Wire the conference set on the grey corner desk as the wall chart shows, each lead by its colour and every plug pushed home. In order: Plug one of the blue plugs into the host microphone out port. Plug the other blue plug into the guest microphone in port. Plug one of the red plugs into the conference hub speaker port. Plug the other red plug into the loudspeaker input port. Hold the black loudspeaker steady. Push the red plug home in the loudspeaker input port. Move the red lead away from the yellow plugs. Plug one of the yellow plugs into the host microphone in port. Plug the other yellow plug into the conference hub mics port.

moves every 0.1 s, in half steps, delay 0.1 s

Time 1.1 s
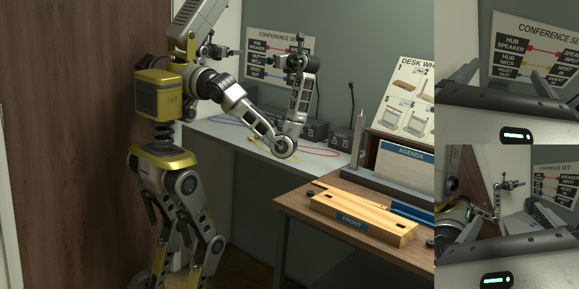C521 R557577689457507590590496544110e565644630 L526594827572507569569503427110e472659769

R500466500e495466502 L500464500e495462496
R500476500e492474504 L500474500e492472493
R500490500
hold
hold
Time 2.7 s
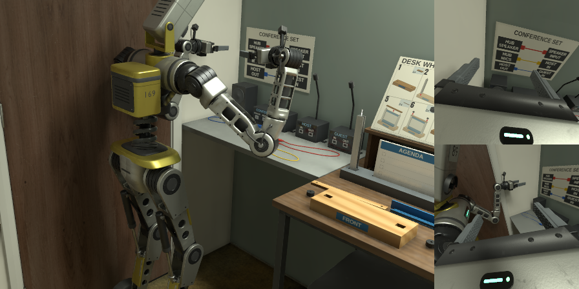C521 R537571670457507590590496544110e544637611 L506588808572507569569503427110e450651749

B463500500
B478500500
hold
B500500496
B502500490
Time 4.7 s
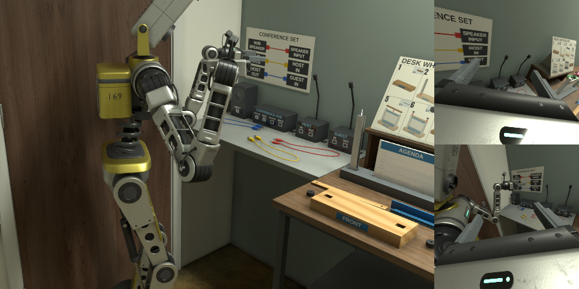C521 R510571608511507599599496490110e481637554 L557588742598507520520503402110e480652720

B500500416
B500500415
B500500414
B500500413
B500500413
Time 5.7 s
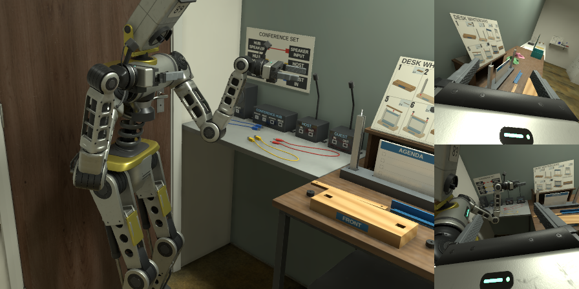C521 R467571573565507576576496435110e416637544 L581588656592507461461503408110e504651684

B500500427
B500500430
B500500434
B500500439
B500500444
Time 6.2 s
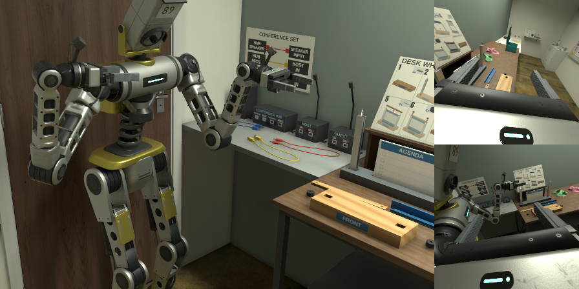C521 R442571566583507555556496417110e386637552 L575588616578507438438503422110e508651663

L501500503 B500500450
B500500455
R502500501 B500500461
B500500466
B500500473
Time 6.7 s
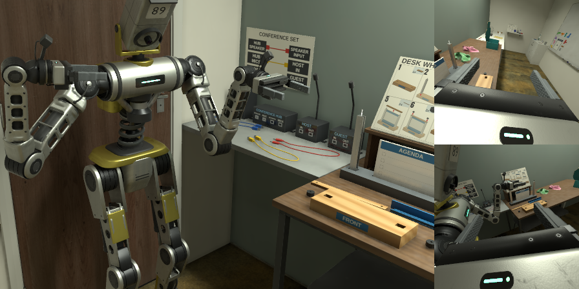C521 R425571566592507540540496408110e367637562 L564588591566507425425503434110e508651649

B500500479
L501500503 B500500486
R503500499 B500500493
hold
hold
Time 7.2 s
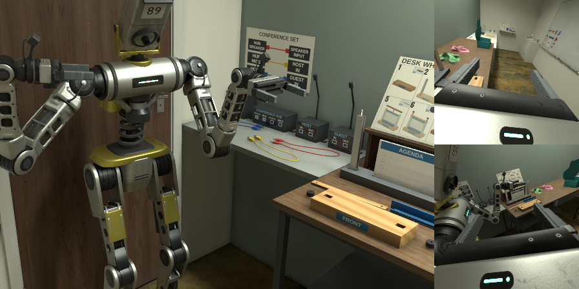C521 R418571566594507533533496406110e360637566 L559588582560507421420503440110e507651644

hold
hold
L506508508503502503494
L515518518506504506478
L525530537509510510500
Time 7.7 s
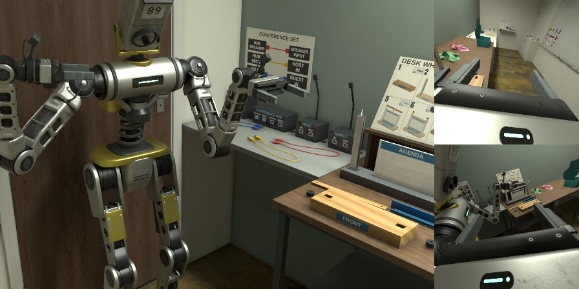C521 R419571566594507533534496406110e360637566 L560589583560509420420503440093e507651644

L533542556514514515478
L535546576514518514500
L529542587513520511477
L522538593511520504500
L516534597509520499478e520512558
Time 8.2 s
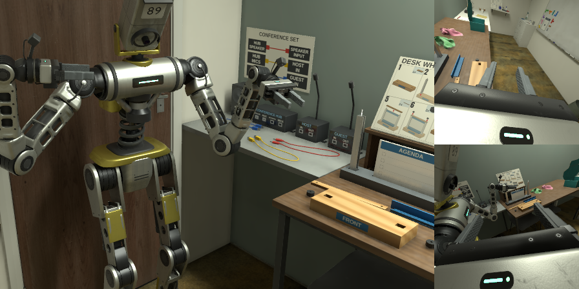C521 R419571566594507533534496406110e360637566 L568600602546524414412500453043e516653655

L511532600508516496500
L507530600505514493497
L505530599504510489500e493520578
L502532601505506487500e483522589
L502534601505502485500
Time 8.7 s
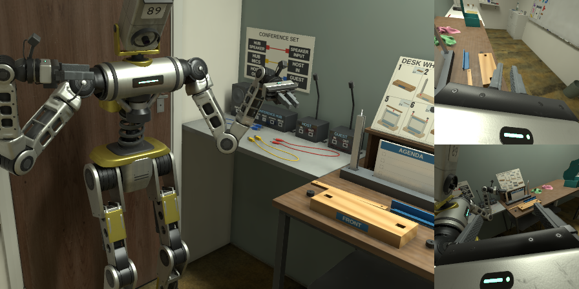C521 R419571566594507533534496406110e360637566 L570608629536526411407508465017e518658673

L501536600503500484500e461520575
L501538598505496485500e452518574
L502538601507492486500
L502540601507488487500
L503544599508486488500
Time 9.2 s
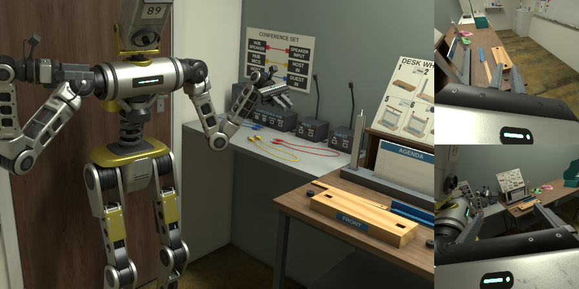C521 R419571566594507533534496406110e360637566 L570618656543525413410523463017e508663693

L503546599510482491500
L502546601509480493500
L502544603510480495500e460504518
L502544603512478496500e466502518
L502544603513476498500e468500518
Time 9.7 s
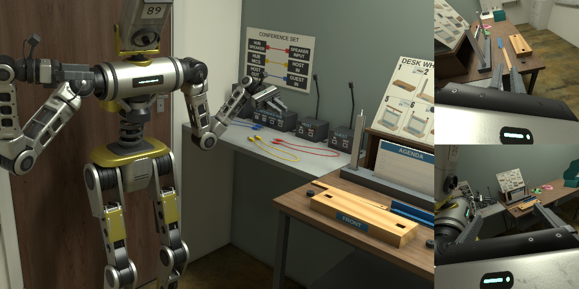C521 R419571566594507533534496406110e360637566 L571629683558528424420534451017e495665699

L500542602513476500500e469498521
L499540604514474503500e473496522
L499540606513474505500e475496523
L496538607513474507500e479494524
L494538606513474507500
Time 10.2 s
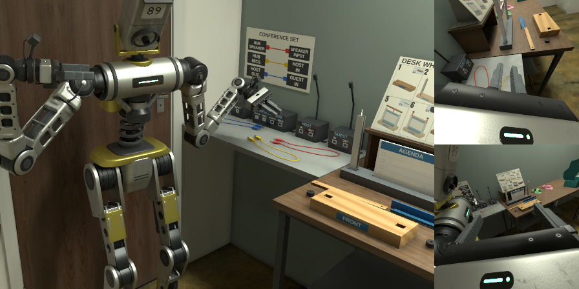C521 R419571566594507533534496406110e360637566 L570640711573537443432539438017e487664705

L492536607513474507500
L490536607512476508500
L489532609511476510500
L489532609511474510500e493486531
L487532608511474512500e496486530
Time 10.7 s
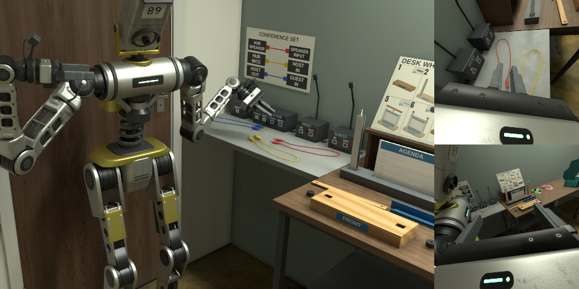C521 R419571566594507533534496406110e360637566 L567650740580548465444542429017e482661713

L485532607510476514500e496484535
L483532608510476514500e495480537
L483530608509476516500e497478537
L481532608508476518500
L481532608508476520500
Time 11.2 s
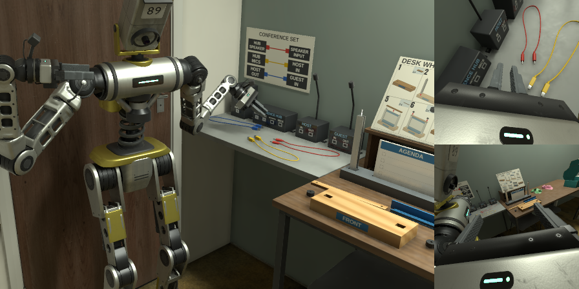C521 R419571566594507533534496406110e360636566 L563658769578561487455541421017e481656723

L481534608507476522500
L481536601507478522500
L487544578506490519500
L495550551504502514500
L503544522503512510500
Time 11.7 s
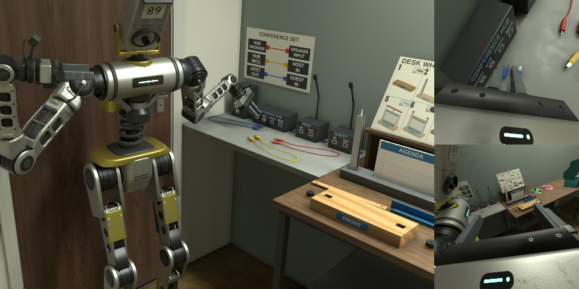C521 R419571566594507533534496406110e360637566 L558669794567574501459538417017e482647734

L505532504501514503500
L503516497500510500500
L501506498
hold
hold
L500510500
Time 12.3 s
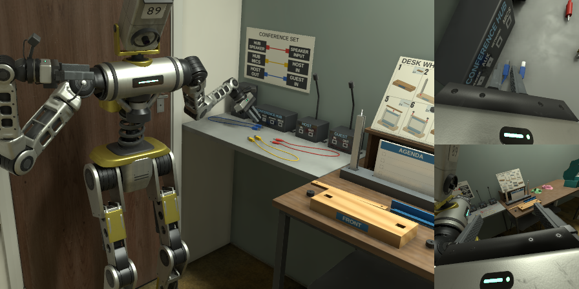C521 R419571566594507533534496406110e360637566 L559674795565576496452537421017e485645737

L502520501502498501500
L502526501
L501524498500498500500
L501520498
L500514500
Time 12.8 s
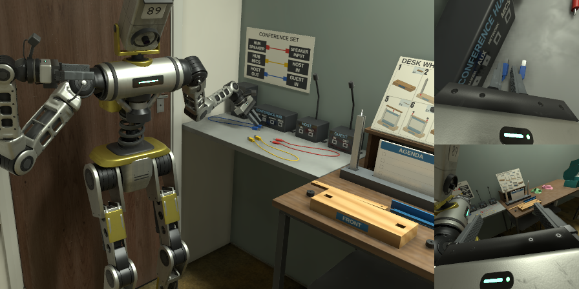C521 R419571566594507533534496406110e360637566 L559679795565576498453538420017e485646736

L502506505
L504504508
L504506508
L504506508
L502506505
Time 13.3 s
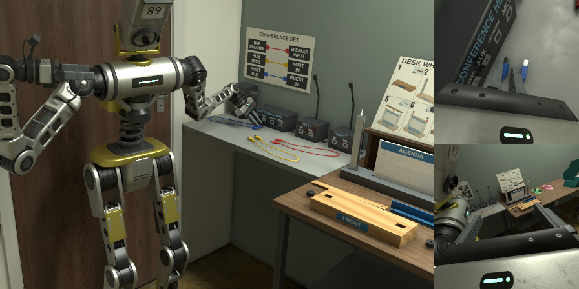C521 R419571566594507533534496406110e360637566 L560680796565576498453538420018e486645737

L502506505
L501506503492500506500
L499508502484500509500
L501504503481500510500
L502502501483500511500
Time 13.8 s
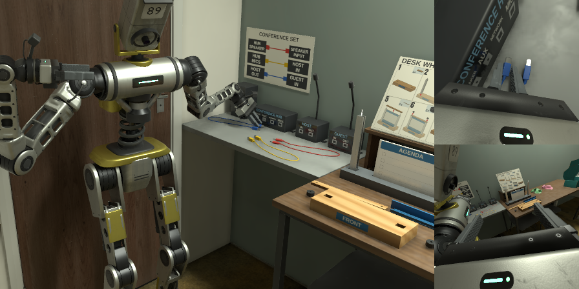C521 R419571566594507533534496406110e360637566 L561682797563578494452532418017e488642739

L502500501
L502498501497500503500
hold
L500500500500500500491
L500500500500500500491
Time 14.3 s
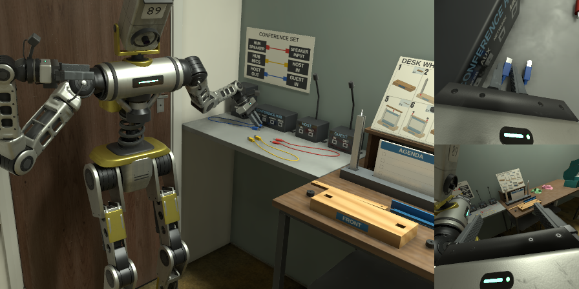C521 R419571566594507533534496406110e360637566 L561682798558580487450523416017e492638742

L500500500500500500493
L500500500500500500493
L500500500500500500493
L500500500
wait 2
L500488500500496500500
L503474499498492499500e496508492
L510458489497482497500e493520485
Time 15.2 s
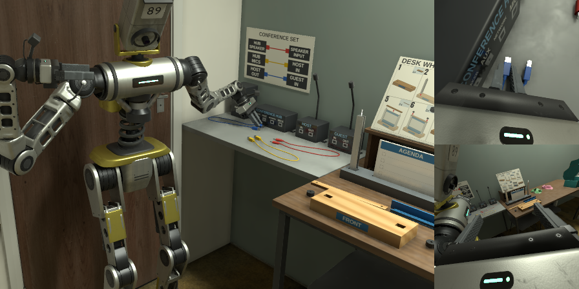C521 R419571566594507533534496406110e360637566 L561681798559580488451523416014e491638742

L519448477495474496500e491530478
L530456462494468498500
L542472449492466497500
L551488440492464497500
L553496434492464497500
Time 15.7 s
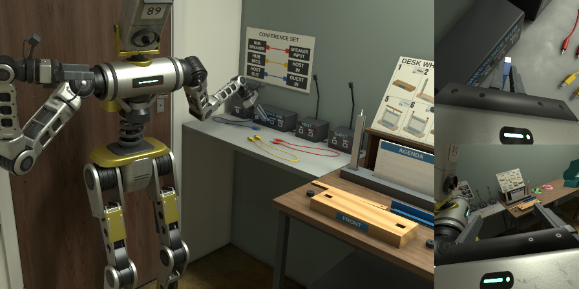C521 R419571566594507533533496406110e360637566 L567670790562578500474520406014e490646735

L556498431493464495500
L556500431493466495500e531534443
L556500431493466495500
L554502432492464497500
L554502432492464497500
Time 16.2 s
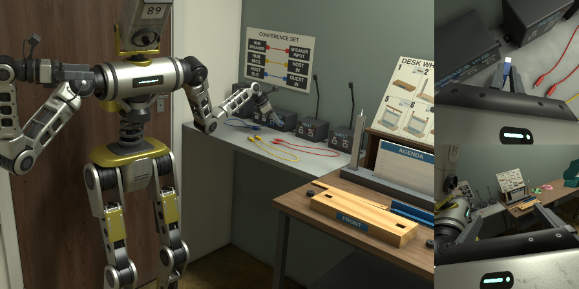C521 R419571566594507533533496406110e360636566 L582669772562577516506515401014e497656721

L554500432492464497500
L555500430492464497500
L555500430493464495500
L552500431493466495500
L549504439492466497500
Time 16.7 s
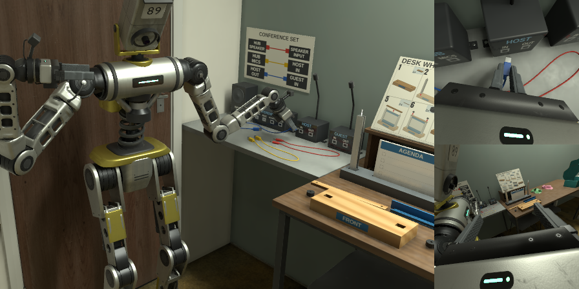C521 R419571566594507533533496406110e360637566 L597670754557576531539508408014e508659706

L541514462494464498500
L533526484494466498500
L523528500495474496500
L514522507497482497500
L506512506498490499500
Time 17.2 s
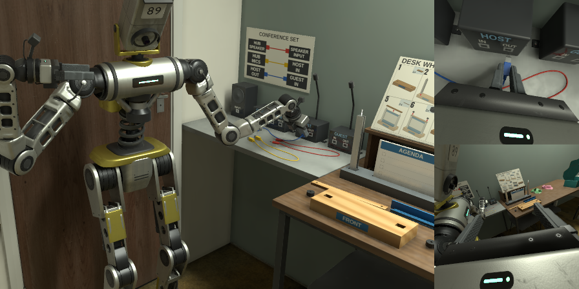C521 R419571566594507533534496406110e360637566 L607674745548577542565502424014e518657696

hold
hold
hold
L504498506
L509496510501500498500
L511496512
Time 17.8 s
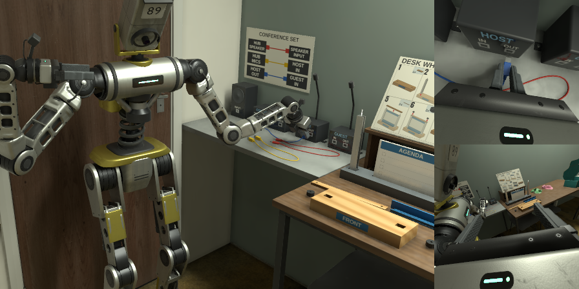C521 R419571566594507533534496406110e360637566 L608675746546577544568501427014e520656695

L509498510
L511498510500498500500
L511500510
L511500510500500500500
L512500513
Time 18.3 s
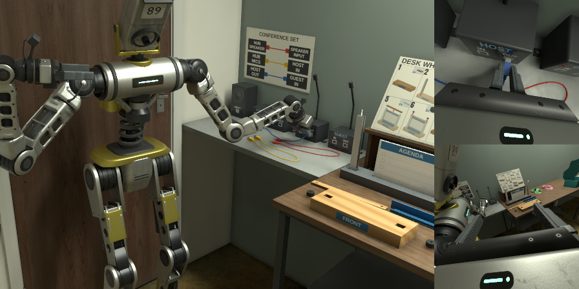C521 R419571566594507533534496406110e360637566 L611675749546577544569501427014e523655697

L511500510
hold
hold
L514500514
L519500519
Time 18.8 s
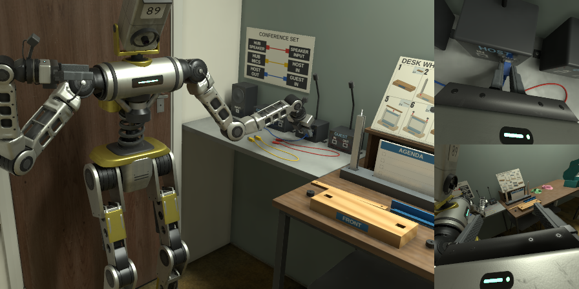C521 R418571566594507533534496406110e360637566 L612675750546578544569501427014e524654698

L517500517
hold
hold
L504500506
L498500499
